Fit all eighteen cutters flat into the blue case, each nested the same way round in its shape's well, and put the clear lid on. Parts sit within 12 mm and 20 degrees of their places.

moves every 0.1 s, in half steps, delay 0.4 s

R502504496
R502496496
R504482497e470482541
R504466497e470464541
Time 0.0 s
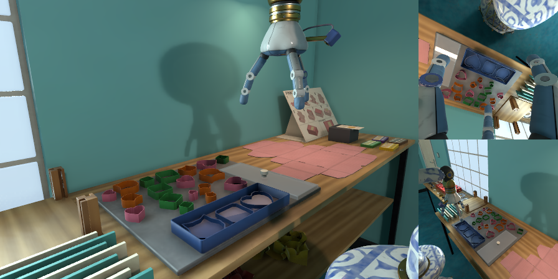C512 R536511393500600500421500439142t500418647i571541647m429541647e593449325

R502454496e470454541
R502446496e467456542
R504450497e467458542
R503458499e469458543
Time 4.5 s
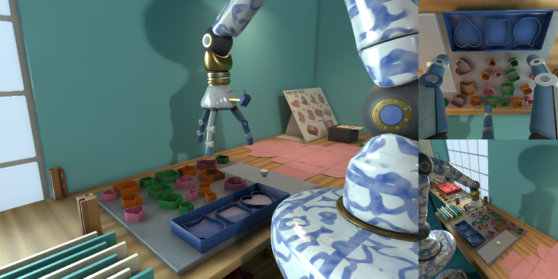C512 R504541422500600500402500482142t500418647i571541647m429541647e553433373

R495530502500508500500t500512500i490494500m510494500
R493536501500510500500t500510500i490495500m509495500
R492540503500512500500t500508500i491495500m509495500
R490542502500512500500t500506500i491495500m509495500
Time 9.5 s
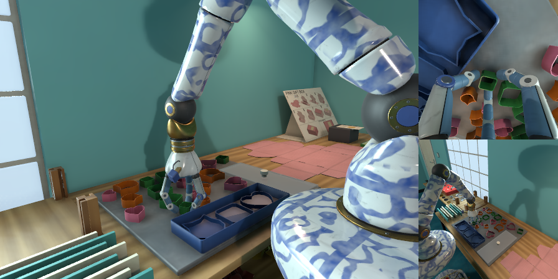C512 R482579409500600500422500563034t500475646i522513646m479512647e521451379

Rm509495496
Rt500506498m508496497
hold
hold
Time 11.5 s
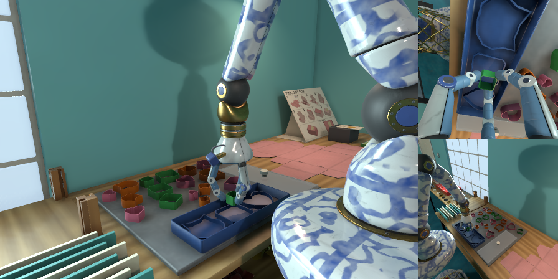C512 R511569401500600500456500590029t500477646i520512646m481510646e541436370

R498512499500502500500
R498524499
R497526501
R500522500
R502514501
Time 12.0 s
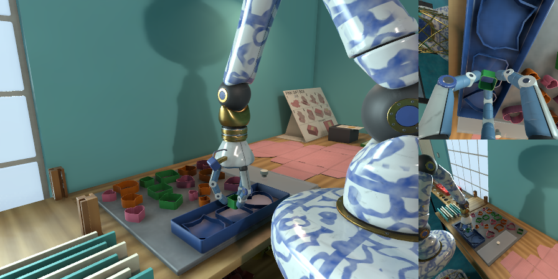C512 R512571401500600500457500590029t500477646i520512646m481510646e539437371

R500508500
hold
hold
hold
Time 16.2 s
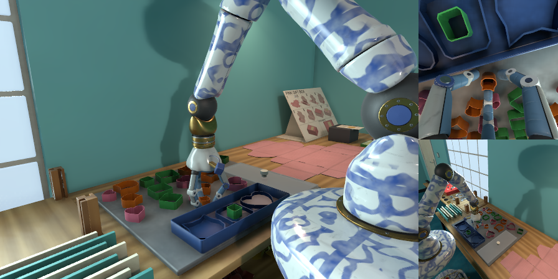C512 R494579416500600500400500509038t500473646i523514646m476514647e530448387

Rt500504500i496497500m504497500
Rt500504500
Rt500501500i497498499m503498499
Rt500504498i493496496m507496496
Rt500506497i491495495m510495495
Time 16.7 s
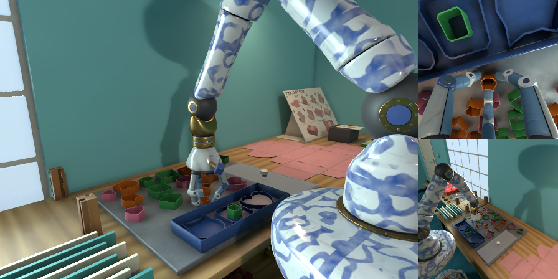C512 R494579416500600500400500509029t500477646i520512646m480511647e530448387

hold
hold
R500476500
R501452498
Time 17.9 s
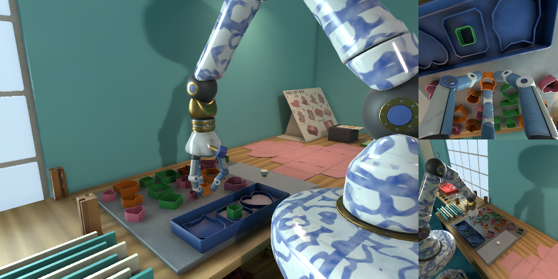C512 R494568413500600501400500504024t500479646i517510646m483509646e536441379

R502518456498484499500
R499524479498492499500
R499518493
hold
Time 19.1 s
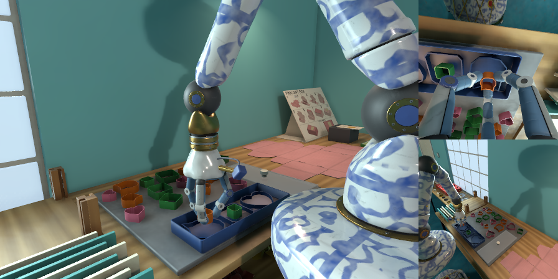C512 R495572384500600500405500469024t500479646i517510646m483509646e535439371

hold
hold
hold
Rt500503499i496498499m504498498
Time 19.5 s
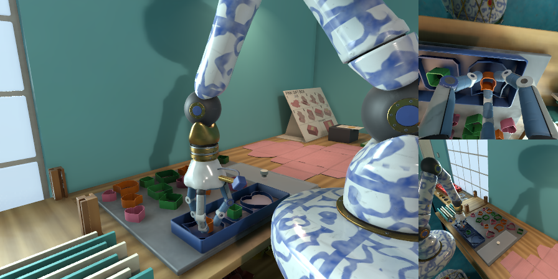C512 R495577384500600500405500470024t500479646i517510646m483509646e531441372

Rt500499500i499500500m501500500
Ri501500500m499500500
Rt500498500i501501500m499501500
Rt500498500i502501500m498501500
Rt500497500i502502500m498502500
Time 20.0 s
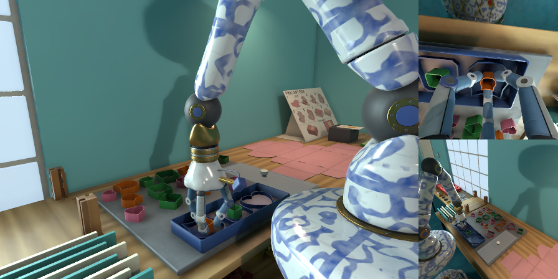C512 R495577384500600500405500470024t500479646i517510646m483509646e531442373

Rt500493500i507504500m492505500
Rt500493500i507504500
hold
Ri503502500
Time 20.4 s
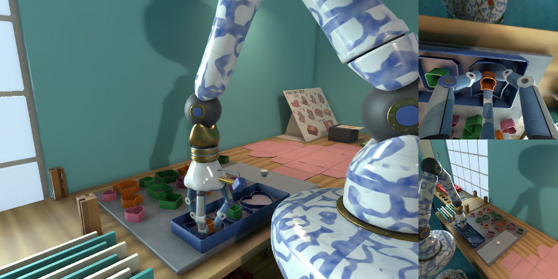C512 R495577384500600500405500470029t500477646i519511646m481510646e531442373

R500488500m499501500
R500466500
R502454505
R501458516
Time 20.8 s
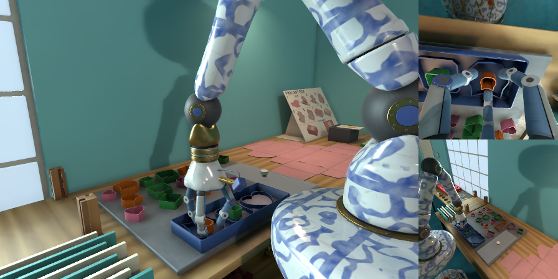C512 R495577384500600500405500470044t500470646i526515646m474515647e531442373

R499470551500498500500
R498478596500494500500
R497484624500494500500
R496492631500494500500
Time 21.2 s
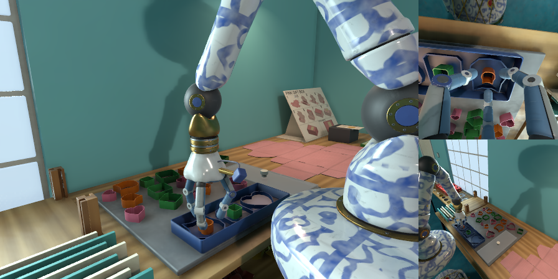C512 R495571384500600500405500470046t500469646i527516646m473515647e536439371

R497500629500492500500
R498506627502492501500
R499510616502494501500
R499512598503496499500
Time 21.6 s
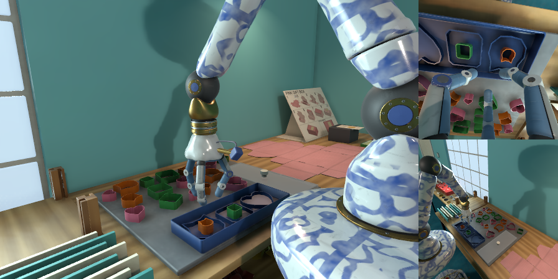C512 R495566402500600500406500467046t500469646i527516646m473515647e539439377

R499514572503496499500
R500518540
R498516517
hold
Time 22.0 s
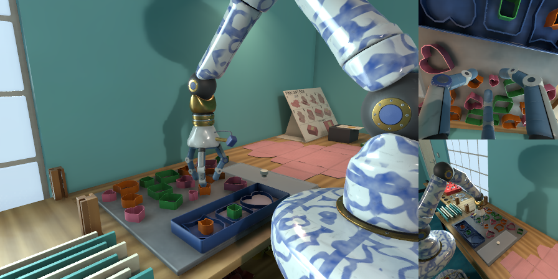C512 R494567429500600499408500462046t500469646i527516646m473515647e538446392

hold
hold
R500500500
R500504500
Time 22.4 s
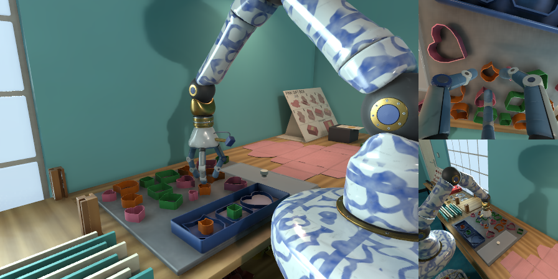C512 R494571439501600499408500460046t500469646i527516646m473516647e537452398

R500518500
R497534501
R497538501
R500532500
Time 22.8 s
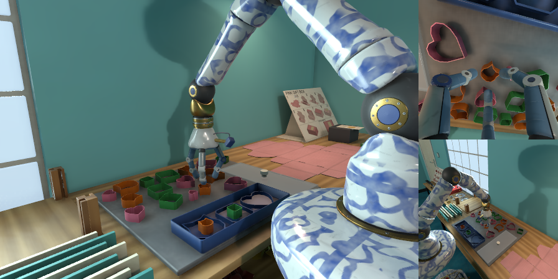C512 R494571439500600500408500460046t500469646i527516646m473516647e537452398

R500518500
hold
hold
hold
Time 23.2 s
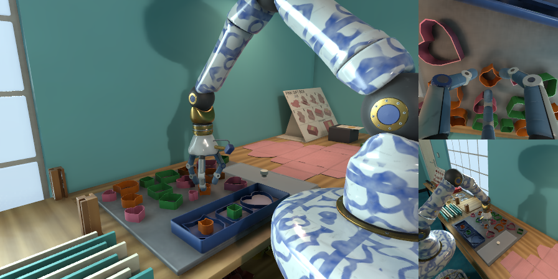C512 R493576439500600500408500460046t500469646i527516646m473516647e535455400

Rt500504500i496498500m504498500
hold
Rt500504500i496498500m504498500
Rt500504500i496498500m504498500
Rt500499500i500499500m501500500
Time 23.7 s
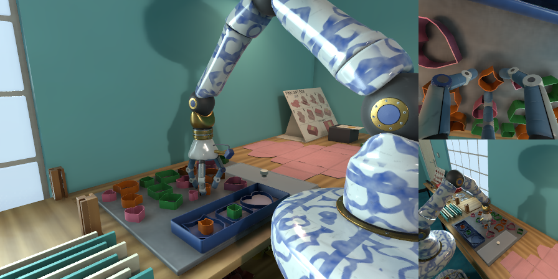C512 R493579439500600500408500460046t500469646i527516646m473515647e534456401

Rt500503499i496497498m505497498
Rt500506498i492495496m509495496
Rt500507498i491495496m509494496
Ri491496497
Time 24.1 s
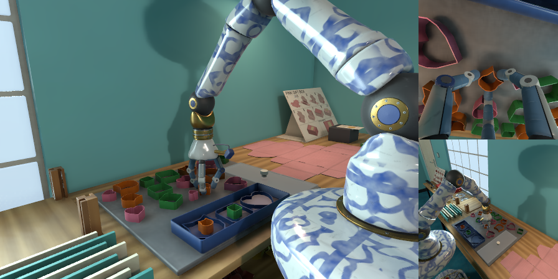C512 R493579439500600500408500460037t500474646i523513646m477513647e534456401

Rt500506498
Rm509496497
hold
hold
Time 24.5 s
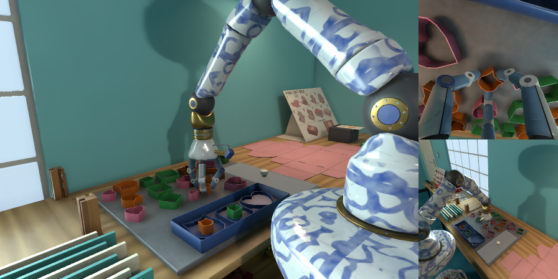C512 R493579439500600500408500460033t500475646i521512645m479512646e534456401

R501476498
R501454498500502500500
R501446489500512500500
R499452479500526500500
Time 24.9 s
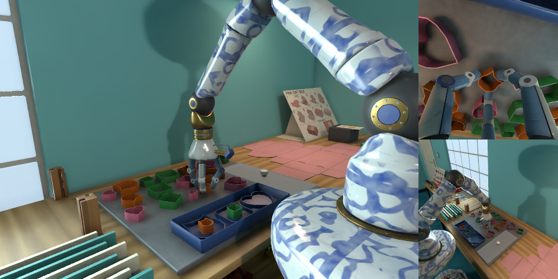C512 R493579439500600500408500460033t500475646i521512646m479512646e534456401

R501466458500554500500
R502482438500580500500
R502490427500592500500e485472438
R503492425497594501500e486476436
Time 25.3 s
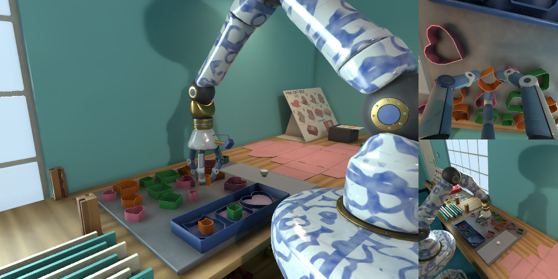C512 R494571438500600500407500464033t500475646i521512646m479512646e536452398

R504494428497594501500e490478441
R504496428498594499500
R502498427498594499500
R502500427498594499500
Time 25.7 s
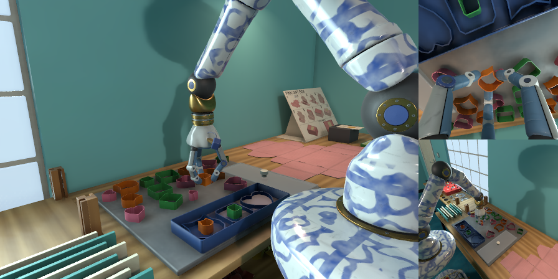C512 R494566425500600501403500523033t500475646i521512646m479512646e535445386

R503504429500594500500
R502506427500594500500
R502508427498594499500
R503508429498592499500
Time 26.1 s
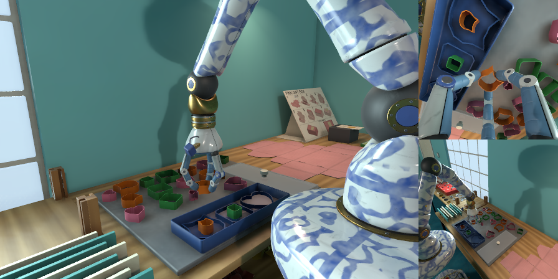C512 R495565409500600500441500581033t500476646i521512646m479512646e534441374

R502508438498582499500
R501510449498566499500
R500518469500542500500
R501522485500520500500
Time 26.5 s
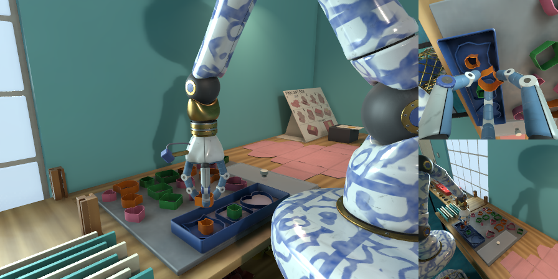C512 R495567395500600500498500600033t500476646i521512646m479512646e532438363

R501516494
hold
R500500500500500500500
hold
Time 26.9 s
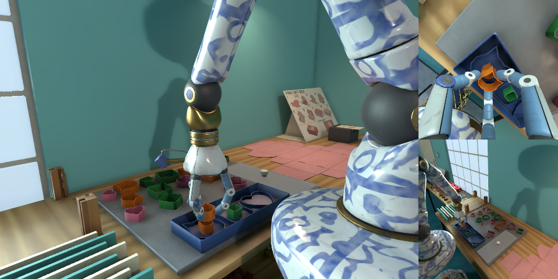C512 R495569385500600500545500589033t500476646i521512646m479512646e531439356

hold
R499500502
R499502502500502500500
R499508502
R500516500
R500516500
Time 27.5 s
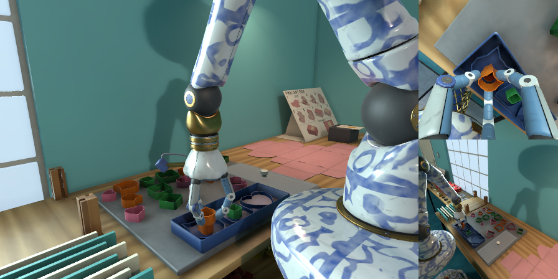C512 R496571384500600500548500588033t500476646i521512646m479512646e529439356

R500514500
R500512500
R500514500
R500512500
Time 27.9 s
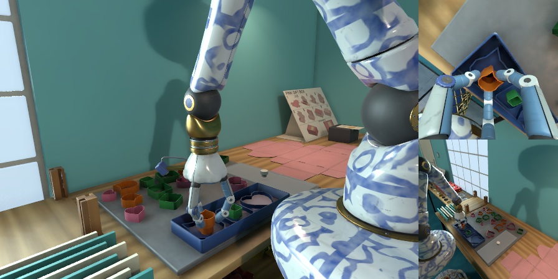C512 R495573384501600500548500588033t500476646i521512646m479512646e528440357

R500508500
hold
hold
hold
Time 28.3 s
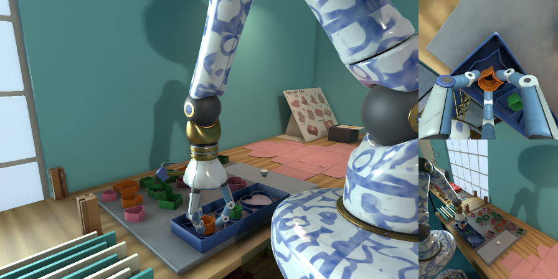C512 R495577384501600500548500588033t500476646i521512646m479512646e525442358

Rt500503499i496498499m505498498
Rt500501500i499500500m501500500
Rt500499500i501500500m499500500
Rt500498500i501501500m498501500
Rt500498500i501501500
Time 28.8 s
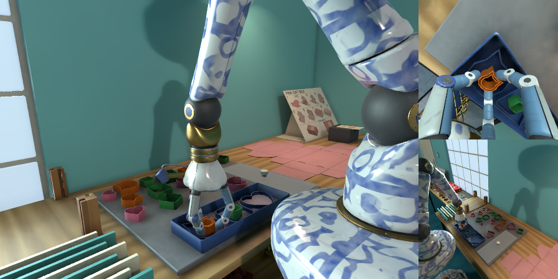C512 R495577384500600500548500587033t500476646i521512646m479512646e524443358

hold
Rm499501500
Rt500499500i501501500m499501500
R502486501t500498500i502501500m499501500
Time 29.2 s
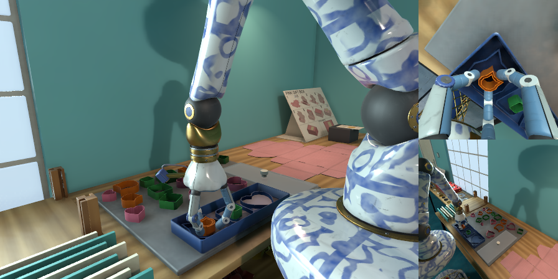C512 R495577384500600500548500587036t500474646i523512646m477513646e524443358

R502464501m499500500
R499454506500504500500
R496460516500510500500
R487470552500530500500
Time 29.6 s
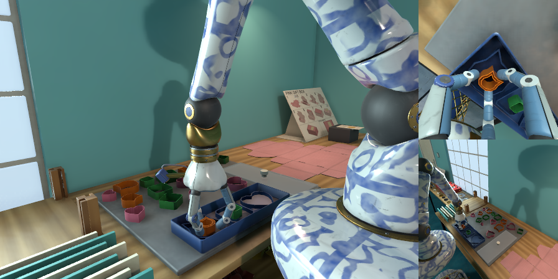C512 R495577384500600500548500587039t500472646i523513646m476514646e524443358

R477478601500560500500
R470488633500578500500
R468500641500582500500
R471508627500574500500
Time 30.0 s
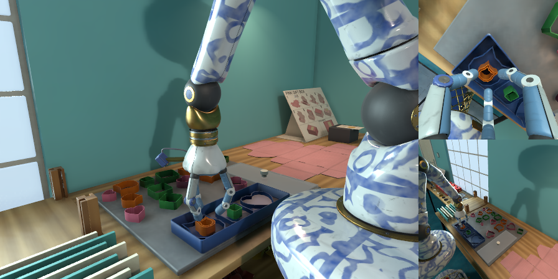C512 R495569386500600500551500586041t500471646i525514646m475514646e530439356

R476512607500564500500
R484514575502546501500
R491518543502526501500
R495516518502510501500
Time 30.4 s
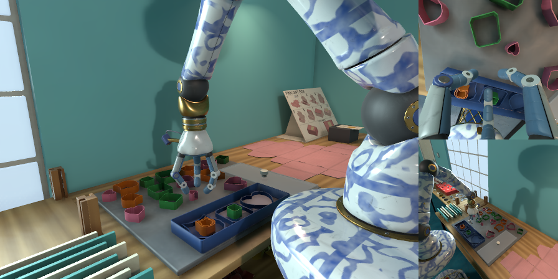C512 R489566411500600499587500550041t500471646i525514646m475514646e522445364

R497508505
R500502500502500501500
hold
hold
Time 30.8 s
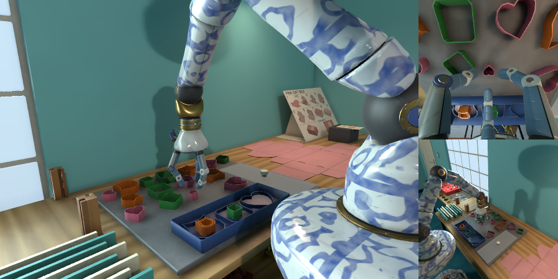C512 R485570428501600499599500516041t500471646i525514646m475514646e514455372

R497506501t500504500i496498500m504498500
R496512503
R496520503
R499524502
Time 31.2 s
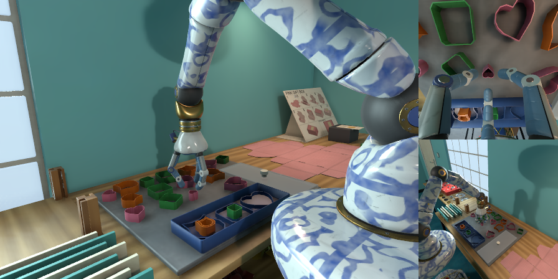C512 R485571428500600500599500515041t500471646i525514646m475514646e513456372

R502528501t500501500i499499500m501499500
R500526500t500500501
R500516500t500501500i498499500m502499500
R500506500t500501500i499500500m500500501
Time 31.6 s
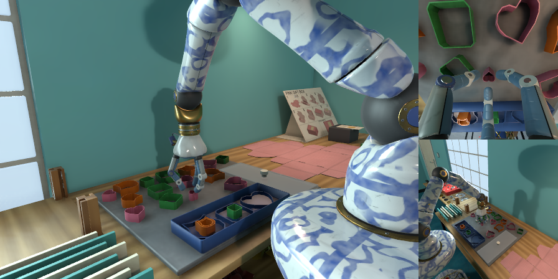C512 R484574429500600500599500516034t500475646i521512646m479512646e512457373

Rt500502500i498499500m502499500
Rt500501500i501500500m499500500
Rt500502500i499499500m503499500
Rt500505500i496498500m504498500
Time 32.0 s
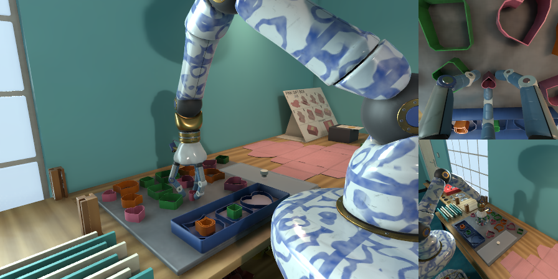C512 R485578429500600500599500516031t500475646i520511646m480511646e510460375

Ri496498500
Rt500505500i496498500m505497500
Rt500502500i498499500m501499500
Rt500503499i496498499m505497498
Rt500506497i492496496m508495495
Rt500507496i491495495m510495494
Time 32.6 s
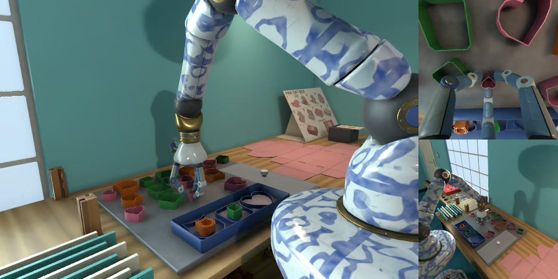C512 R485579429500600500599500516023t500481646i517510646m483510647e510460375

Rt500506497m509495496
hold
hold
R501476498
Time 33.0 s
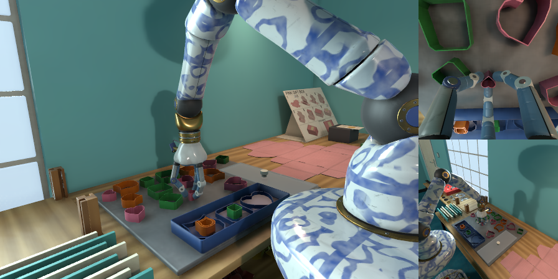C512 R485578429500600500599500516020t500482647i516509646m485509647e510460375

R503454499
R506446496500490500500e517472480
R513452497500472500500
R526468493500444500500
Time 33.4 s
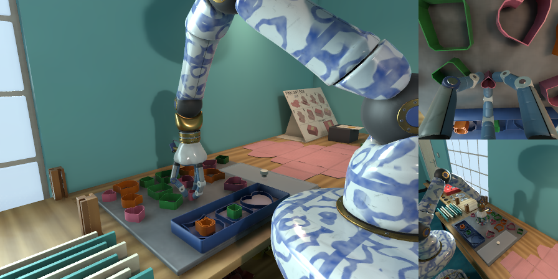C512 R485578429500600500599500516018t500483646i515508646m485508646e510460375

R543484491500420500500
R548492489500408500500
R547494488500404500500
R547494488501404498500
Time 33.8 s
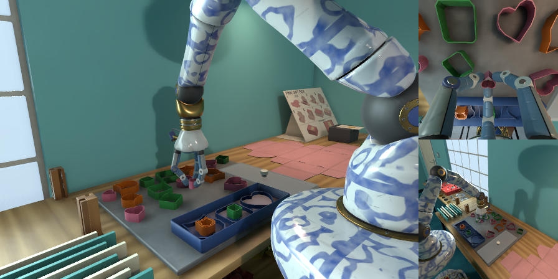C512 R486568428500600500597500525018t500483646i515508646m485508646e514454372

R548494489501404498500
R549496487498404499500
R548498486498406499500
R547500488500406500500
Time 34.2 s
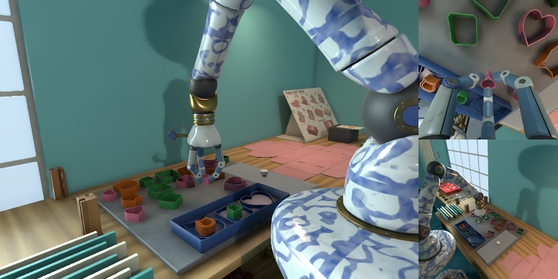C512 R495566426499600500563500578018t500483646i515508646m485508646e524446375

R548500489500404500500
R548502489499404497500
R548502489499406497500
R548504486500406500500
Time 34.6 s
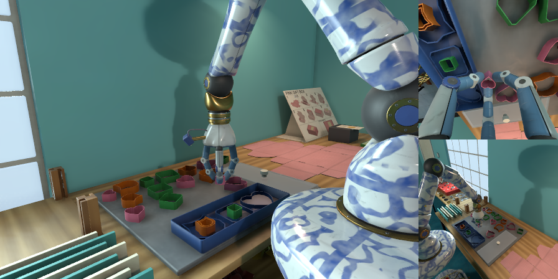C512 R506565423500600500497500600018t500483646i515508646m485508646e534441377

R548504486500404500500
R548506489501404498500
R547508488499408497500
R541506490498420499500
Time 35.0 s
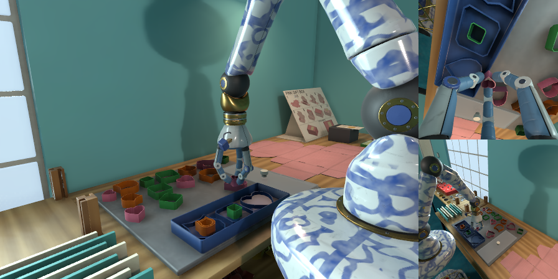C512 R516566421500600500433500574018t500483646i515508646m485508646e543438379

R533506492498434499500
R521514495500458500500
R511522497500480500500
R504518497501492498500
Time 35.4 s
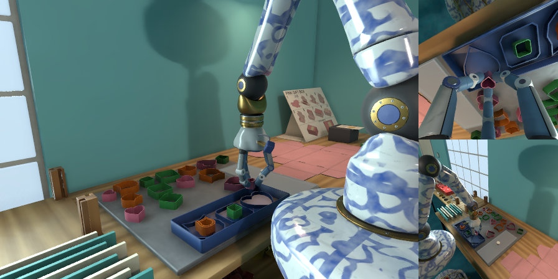C512 R526567418500600501401500513018t500483646i515508645m485508646e551436381

hold
R500500500500500500500
hold
Ri493497497m510495495
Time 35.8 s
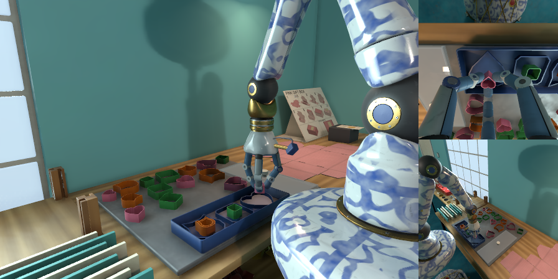C512 R531570417500600500402500479018t500483646i515508645m485508646e554436383

R500502500
R501512498
R503522499
R503526499
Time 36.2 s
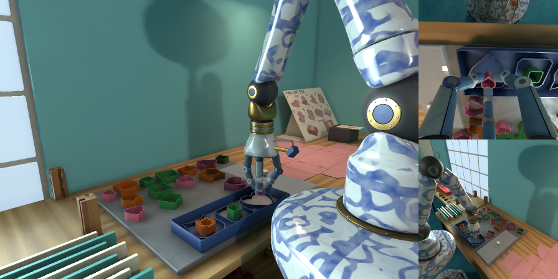C512 R531571417500600500403500478018t500483646i515508645m485508646e554437384

R503524499
R500516500
R500508500
R500504500
